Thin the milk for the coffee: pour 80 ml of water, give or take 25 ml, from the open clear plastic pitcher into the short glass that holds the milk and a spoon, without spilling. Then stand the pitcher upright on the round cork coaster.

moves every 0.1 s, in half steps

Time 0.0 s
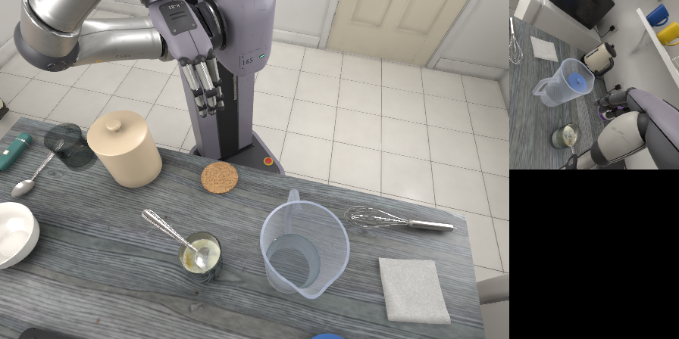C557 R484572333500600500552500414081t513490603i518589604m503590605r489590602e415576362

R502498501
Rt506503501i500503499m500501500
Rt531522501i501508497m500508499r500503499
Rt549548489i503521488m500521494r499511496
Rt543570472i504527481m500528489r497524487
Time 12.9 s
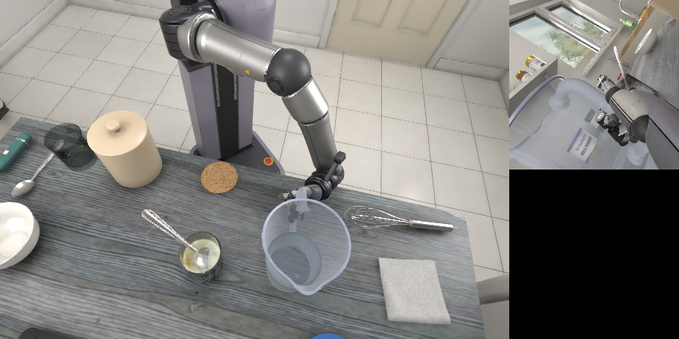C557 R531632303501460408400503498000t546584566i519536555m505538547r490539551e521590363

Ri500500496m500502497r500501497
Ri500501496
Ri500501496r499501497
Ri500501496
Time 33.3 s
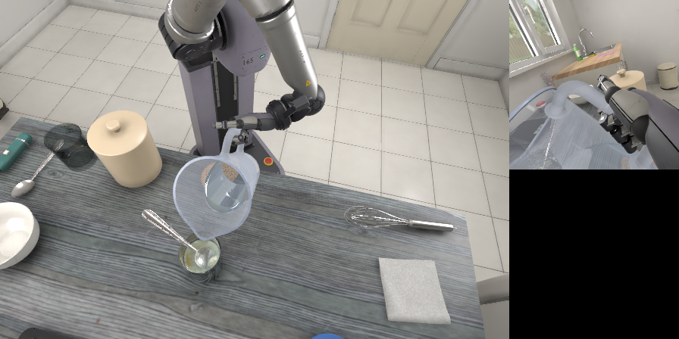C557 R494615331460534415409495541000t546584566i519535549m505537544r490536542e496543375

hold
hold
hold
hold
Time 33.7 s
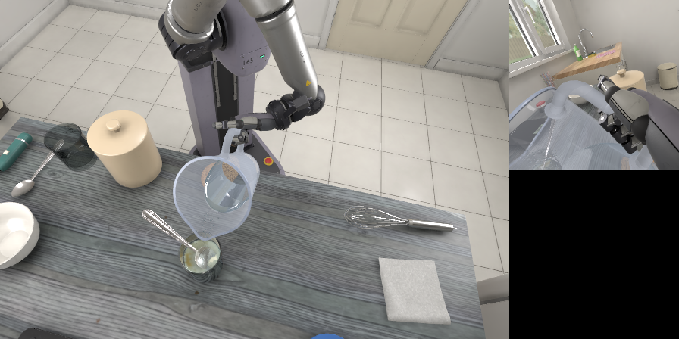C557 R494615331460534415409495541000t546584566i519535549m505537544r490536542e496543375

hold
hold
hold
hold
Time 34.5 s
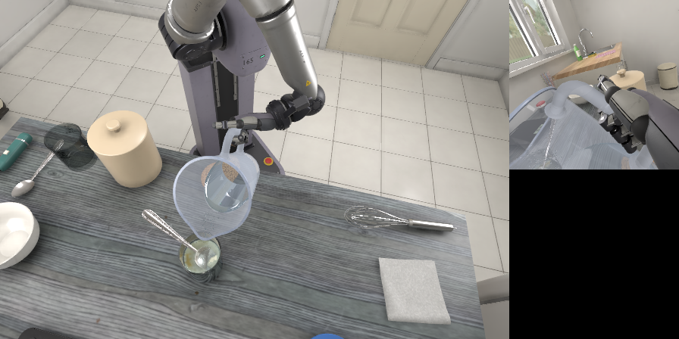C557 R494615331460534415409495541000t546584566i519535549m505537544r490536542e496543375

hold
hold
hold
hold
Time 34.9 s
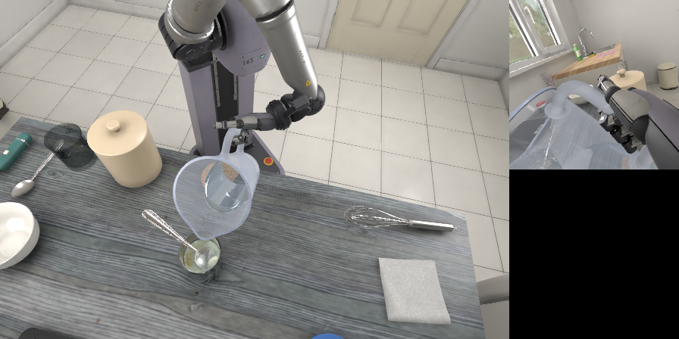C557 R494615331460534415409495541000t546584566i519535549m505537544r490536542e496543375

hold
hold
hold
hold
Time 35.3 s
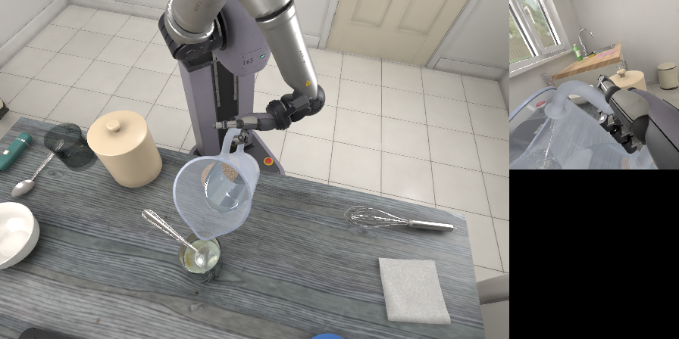C557 R494615331460534415409495541000t546584566i519535549m505537544r490536542e496543375

hold
hold
hold
hold
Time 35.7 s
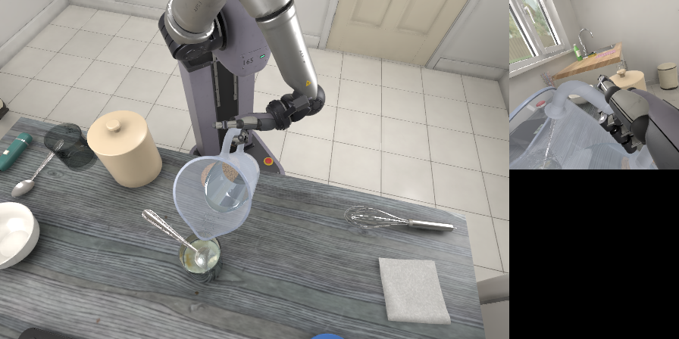C557 R494615331460534415409495541000t546584566i519535549m505537544r490536542e496543375

hold
hold
hold
hold
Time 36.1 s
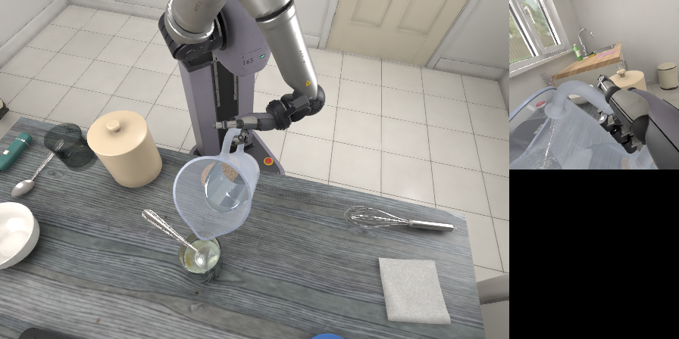C557 R494615331460534415409495541000t546584566i519535549m505537544r490536542e496543375

hold
hold
hold
hold
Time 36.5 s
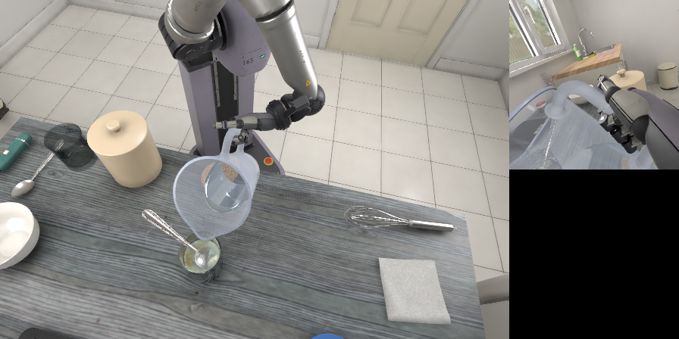C557 R494615331460534415409495541000t546584566i519535549m505537544r490536542e496543375

hold
hold
hold
hold
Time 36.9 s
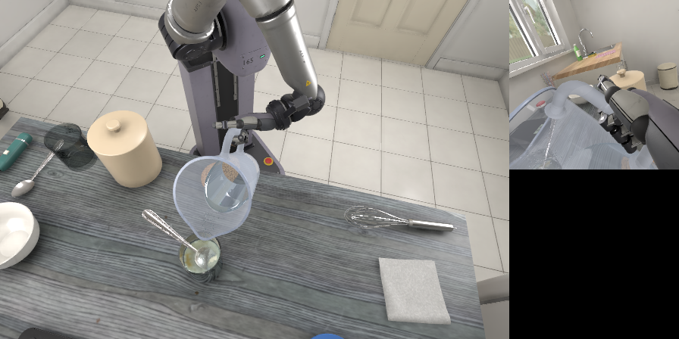C557 R494615331460534415409495541000t546584566i519535549m505537544r490536542e496543375

hold
hold
hold
hold
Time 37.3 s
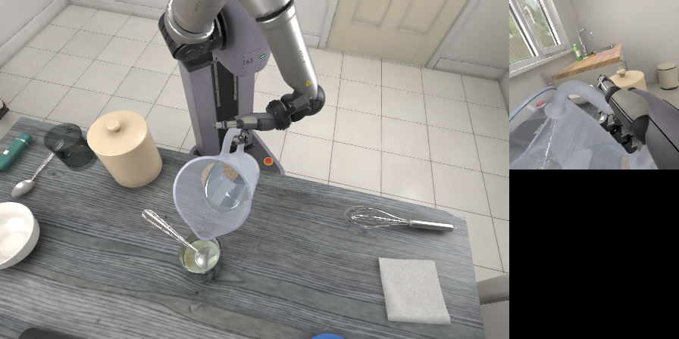C557 R494615331460534415409495541000t546584566i519535549m505537544r490536542e496543375

hold
hold
hold
hold
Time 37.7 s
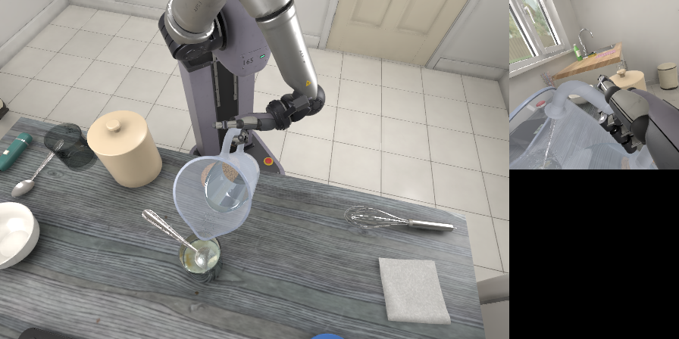C557 R494615331460534415409495541000t546584566i519535549m505537544r490536542e496543375

hold
hold
hold
hold
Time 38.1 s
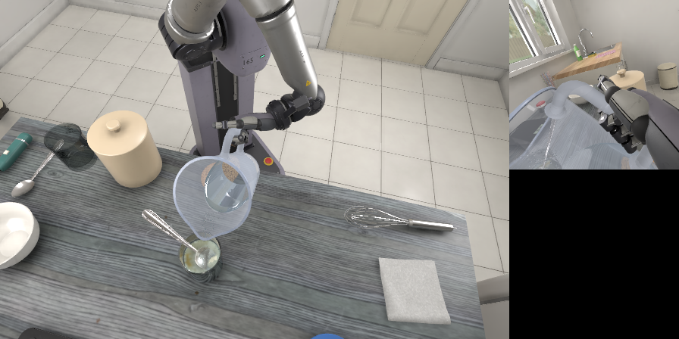C557 R494615331460534415409495541000t546584566i519535549m505537544r490536542e496543375

hold
hold
hold
hold
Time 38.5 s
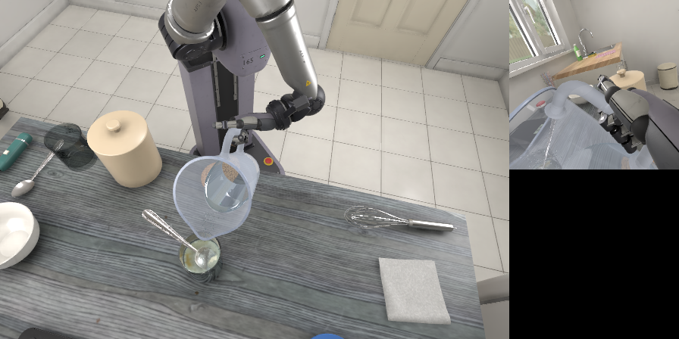C557 R494615331460534415409495541000t546584566i519535549m505537544r490536542e496543375

hold
hold
hold
hold
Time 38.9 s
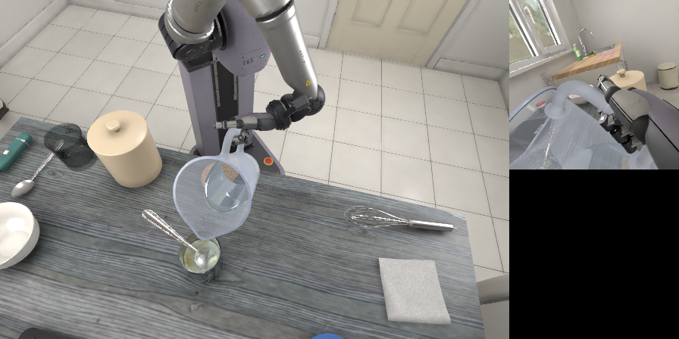C557 R494615331460534415409495541000t546584566i519535549m505537544r490536542e496543375

hold
hold
hold
hold
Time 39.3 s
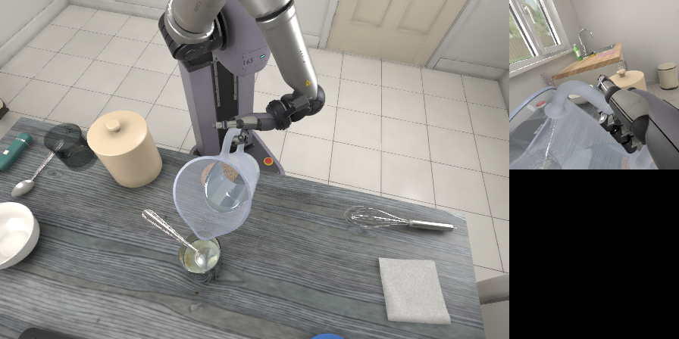C557 R494615331460534415409495541000t546584566i519535549m505537544r490536542e496543375

hold
hold
hold
hold
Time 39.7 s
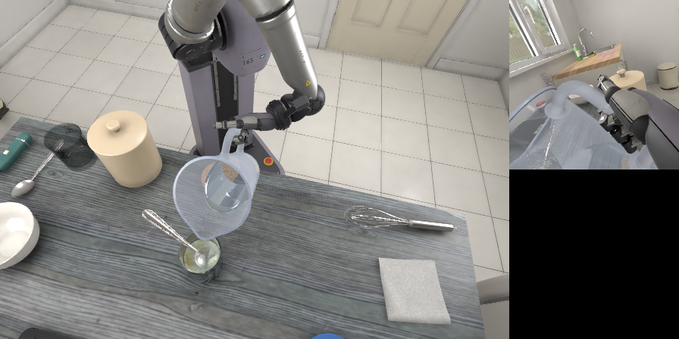C557 R494615331460534415409495541000t546584566i519535549m505537544r490536542e496543375

hold
hold
hold
hold
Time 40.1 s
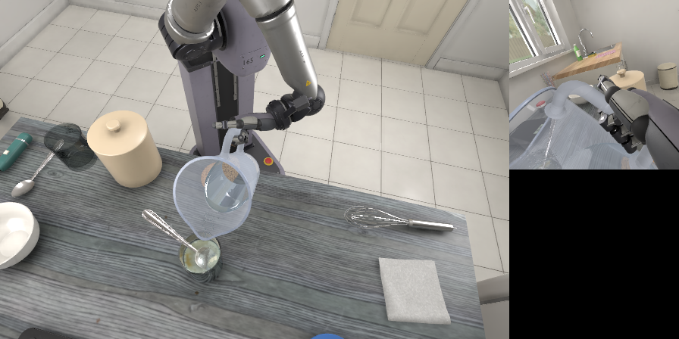C557 R494615331460534415409495541000t546584566i519535549m505537544r490536542e496543375

hold
hold
hold
hold
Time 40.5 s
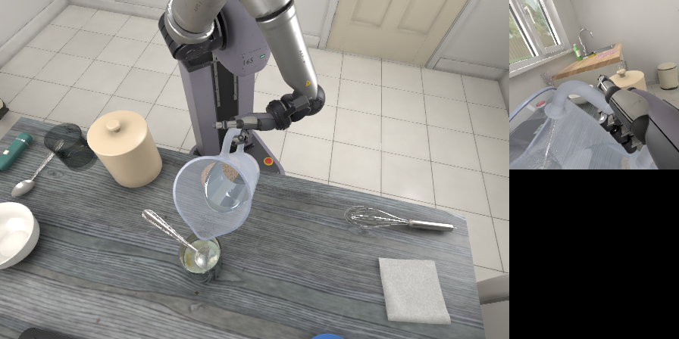C557 R494615331460534415409495541000t546584566i519535549m505537544r490536542e496543375

hold
hold
hold
hold
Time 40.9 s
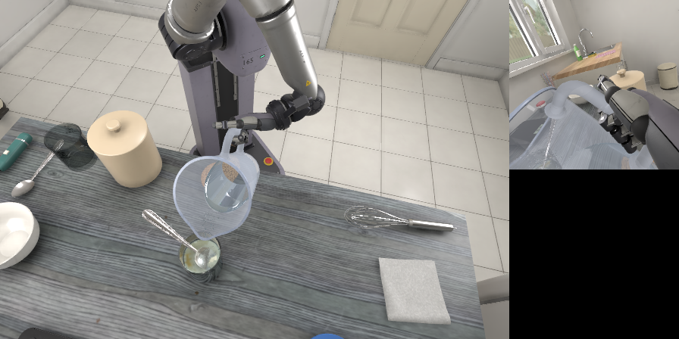C557 R494615331460534415409495541000t546584566i519535549m505537544r490536542e496543375

hold
hold
hold
hold
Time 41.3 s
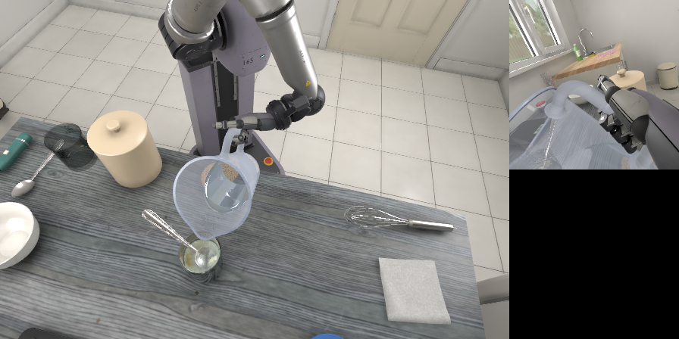C557 R494615331460534415409495541000t546584566i519535549m505537544r490536542e496543375

hold
hold
hold
hold
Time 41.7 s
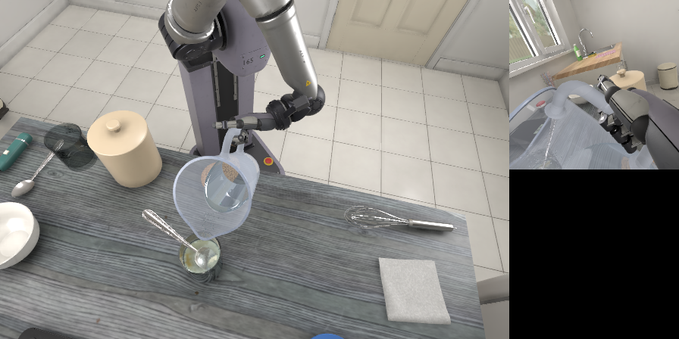C557 R494615331460534415409495541000t546584566i519535549m505537544r490536542e496543375

hold
hold
hold
hold
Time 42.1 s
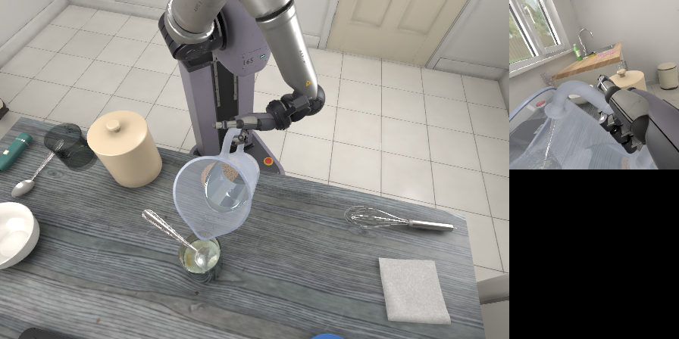C557 R494615331460534415409495541000t546584566i519535549m505537544r490536542e496543375

hold
hold
hold
hold
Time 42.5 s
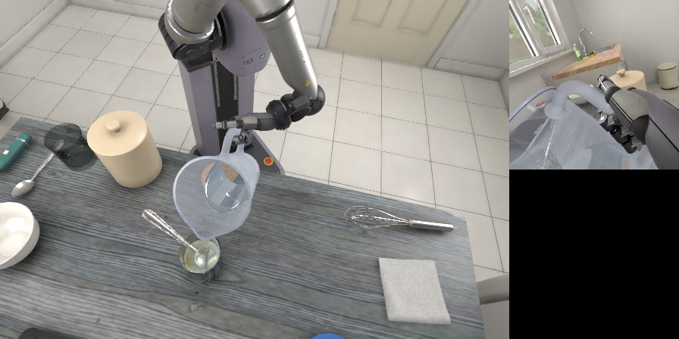C557 R494615331460534415409495541000t546584566i519535549m505537544r490536542e496543375

hold
hold
hold
hold
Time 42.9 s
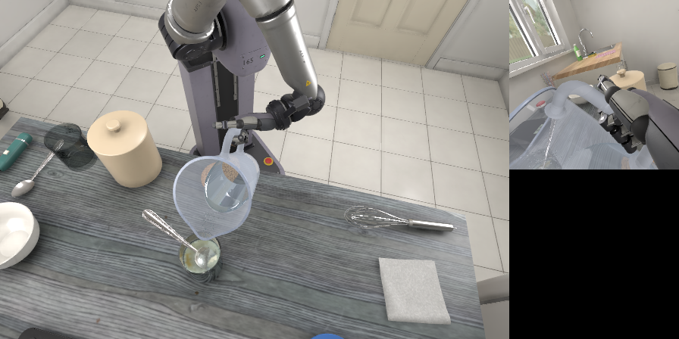C557 R494615331460534415409495541000t546584566i519535549m505537544r490536542e496543375

hold
hold
hold
hold
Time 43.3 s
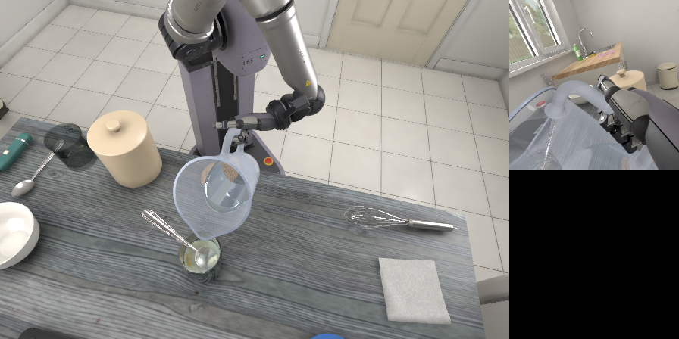C557 R494615331460534415409495541000t546584566i519535549m505537544r490536542e496543375

hold
hold
hold
hold
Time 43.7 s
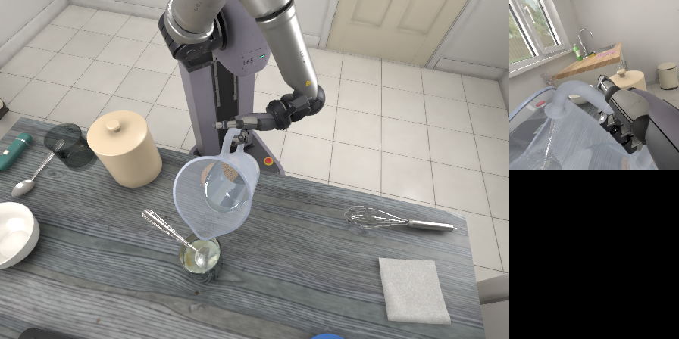C557 R494615331460534415409495541000t546584566i519535549m505537544r490536542e496543375

hold
hold
hold
hold
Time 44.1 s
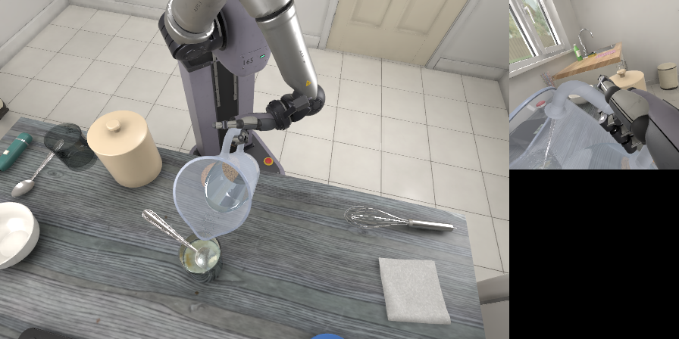C557 R494615331460534415409495541000t546584566i519535549m505537544r490536542e496543375

hold
hold
hold
hold
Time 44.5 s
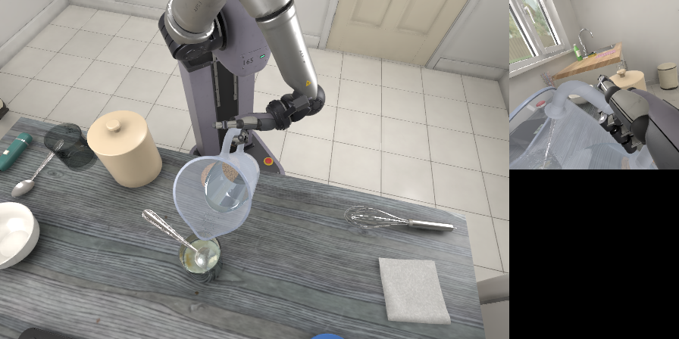C557 R494615331460534415409495541000t546584566i519535549m505537544r490536542e496543375

hold
hold
hold
hold
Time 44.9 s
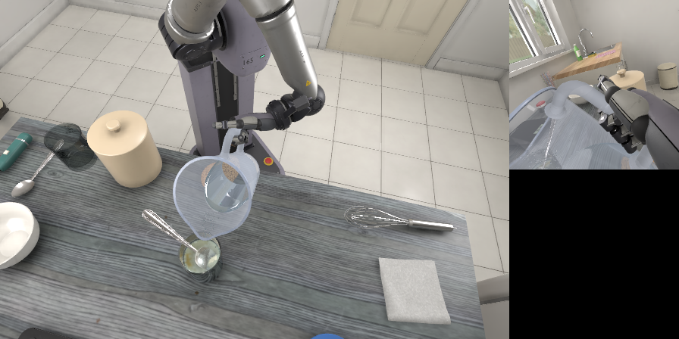C557 R494615331460534415409495541000t546584566i519535549m505537544r490536542e496543375

hold
hold
hold
hold
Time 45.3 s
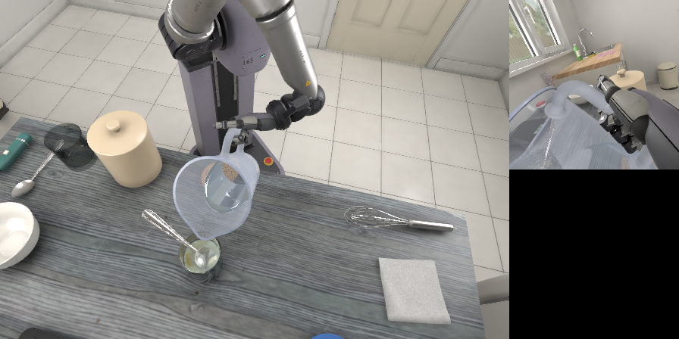C557 R494615331460534415409495541000t546584566i519535549m505537544r490536542e496543375

hold
hold
hold
hold
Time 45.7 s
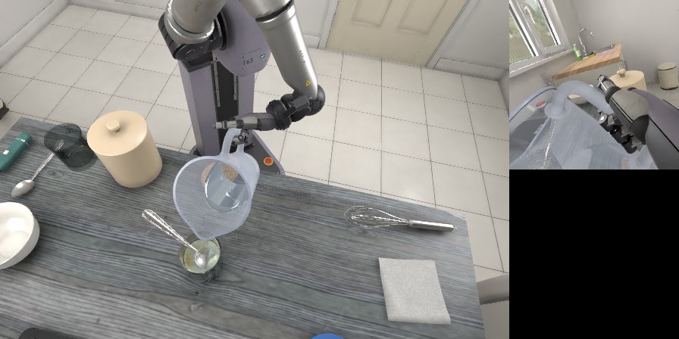C557 R494615331460534415409495541000t546584566i519535549m505537544r490536542e496543375

hold
hold
hold
hold
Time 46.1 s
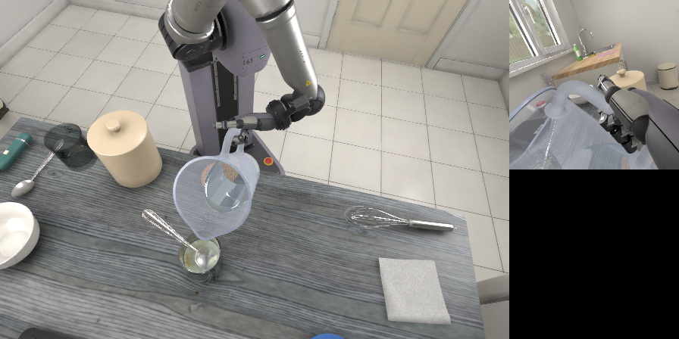C557 R494615331460534415409495541000t546584566i519535549m505537544r490536542e496543375

hold
hold
hold
hold
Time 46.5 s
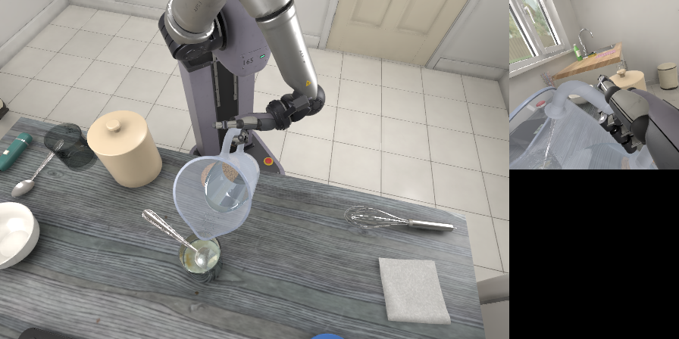C557 R494615331460534415409495541000t546584566i519535549m505537544r490536542e496543375

hold
hold
hold
hold
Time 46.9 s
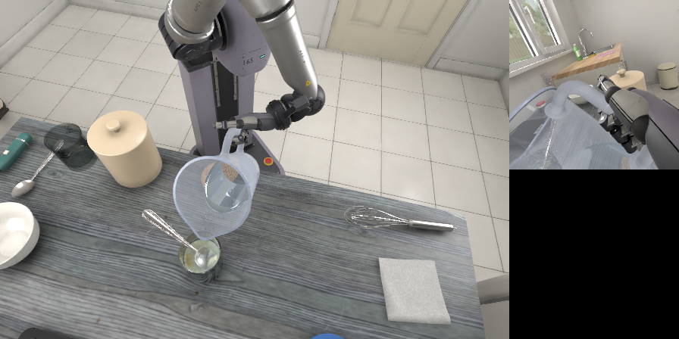C557 R494615331460534415409495541000t546584566i519535549m505537544r490536542e496543375

hold
hold
hold
hold
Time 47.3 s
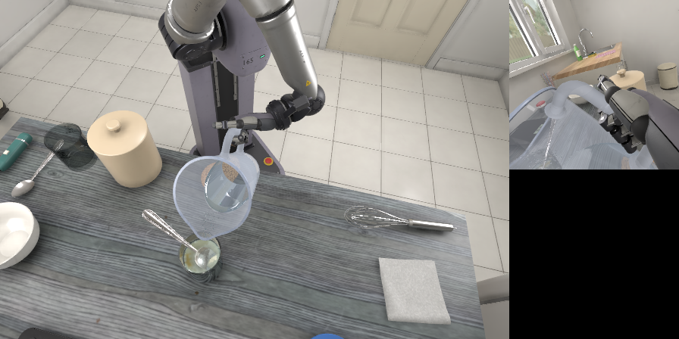C557 R494615331460534415409495541000t546584566i519535549m505537544r490536542e496543375

hold
hold
hold
hold
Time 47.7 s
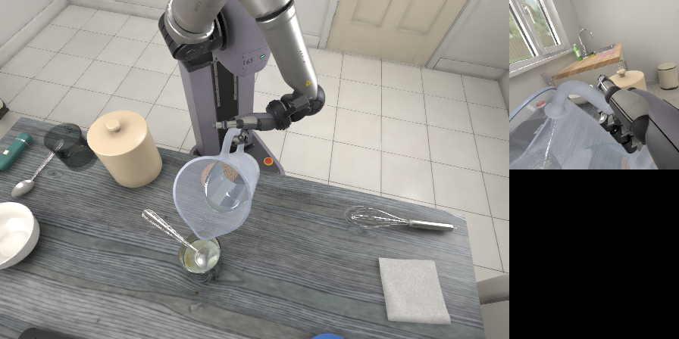C557 R494615331460534415409495541000t546584566i519535549m505537544r490536542e496543375

hold
hold
hold
hold
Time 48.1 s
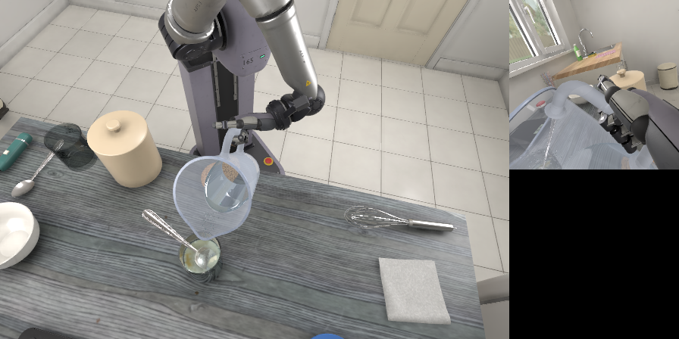C557 R494615331460534415409495541000t546584566i519535549m505537544r490536542e496543375

hold
hold
hold
hold
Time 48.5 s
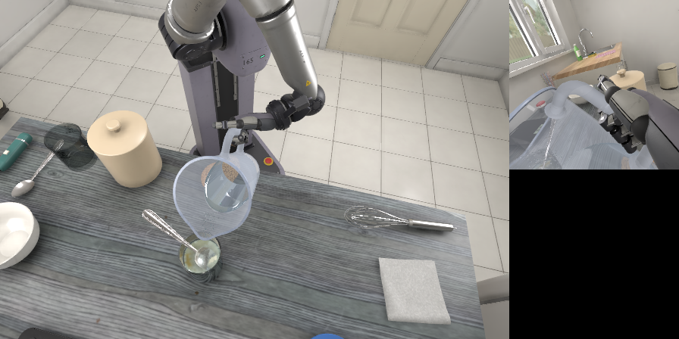C557 R494615331460534415409495541000t546584566i519535549m505537544r490536542e496543375

hold
hold
hold
hold
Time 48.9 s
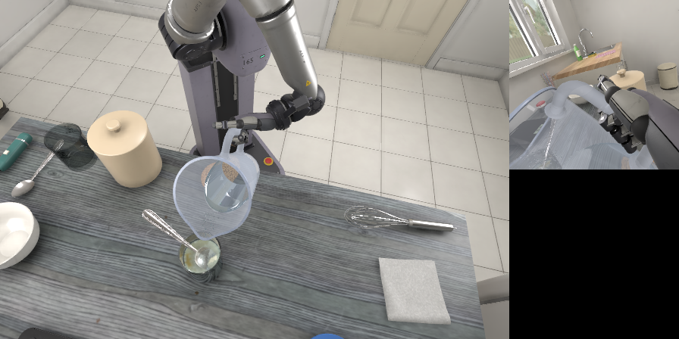C557 R494615331460534415409495541000t546584566i519535549m505537544r490536542e496543375

hold
hold
hold
hold
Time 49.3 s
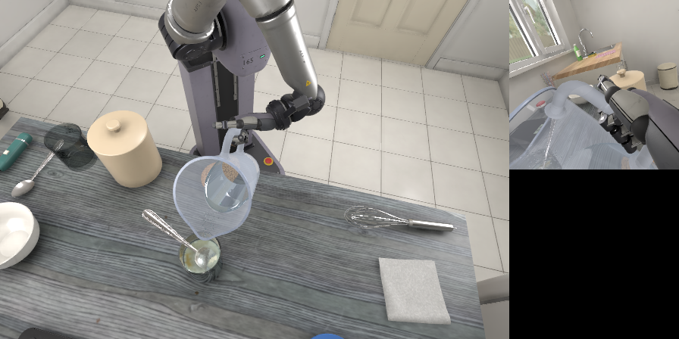C557 R494615331460534415409495541000t546584566i519535549m505537544r490536542e496543375

hold
hold
hold
hold
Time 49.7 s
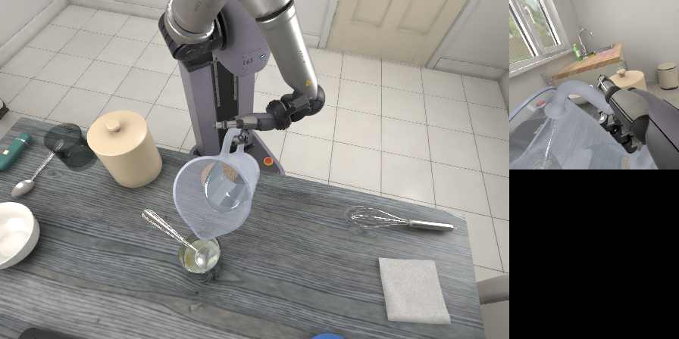C557 R494615331460534415409495541000t546584566i519535549m505537544r490536542e496543375

hold
hold
hold
hold
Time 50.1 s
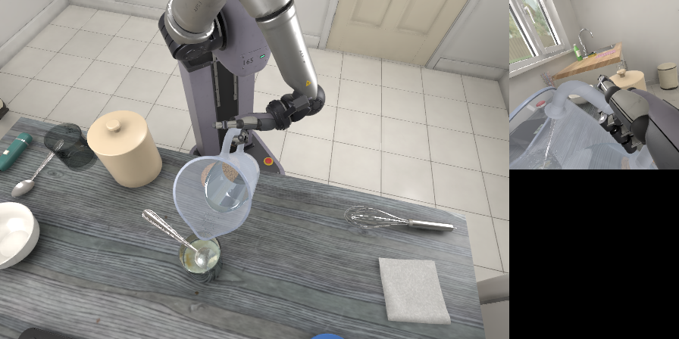C557 R494615331460534415409495541000t546584566i519535549m505537544r490536542e496543375

hold
hold
hold
hold
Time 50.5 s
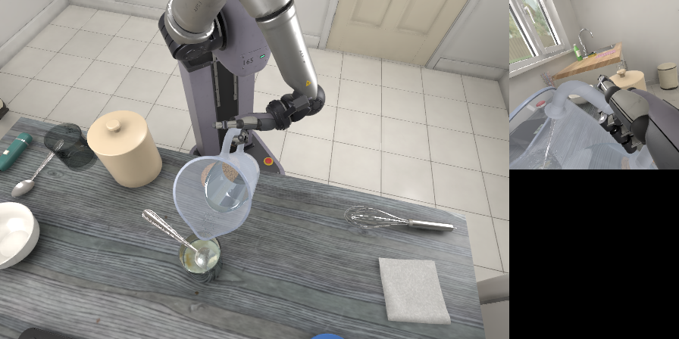C557 R494615331460534415409495541000t546584566i519535549m505537544r490536542e496543375

hold
hold
hold
Re496502494
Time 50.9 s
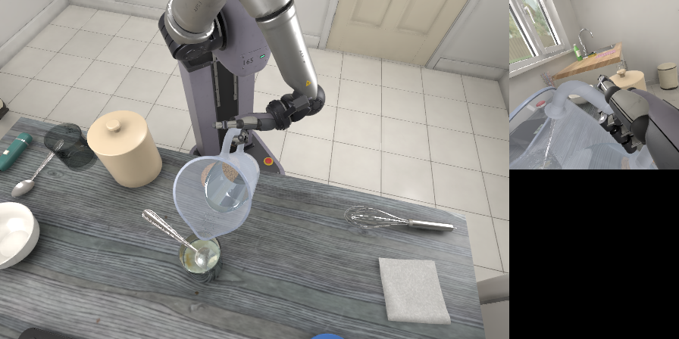C557 R494615331460534415409495541000t546584566i519535549m505537544r490536542e496543375

Re485506476
Re471512456
Re458520439
Re451526428
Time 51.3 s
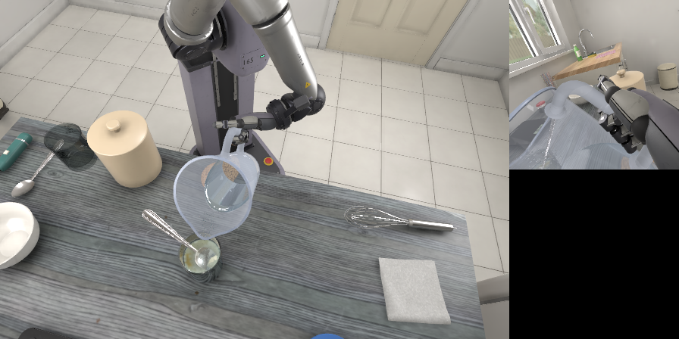C557 R494615331460534415409495541000t546584566i519535549m505537544r490536542e492544369

R501494504497500501500
R502488511493500502500
R505484521488500504500
R505478529483498507500
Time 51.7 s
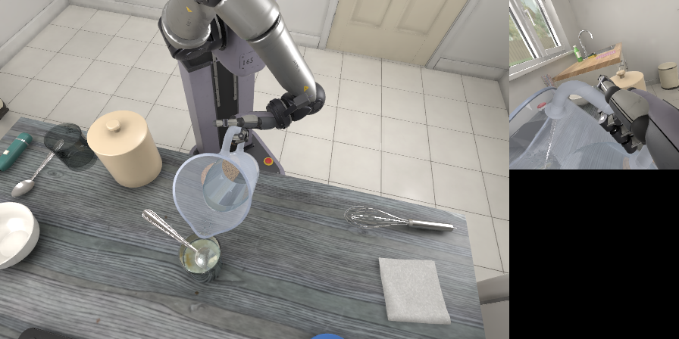C557 R494614332460531414409496541000t546584566i519535549m505537544r490536542e489546364

R503478539476498509500
R500478549471498509500
R497482556466500512500
R494488561466500512500
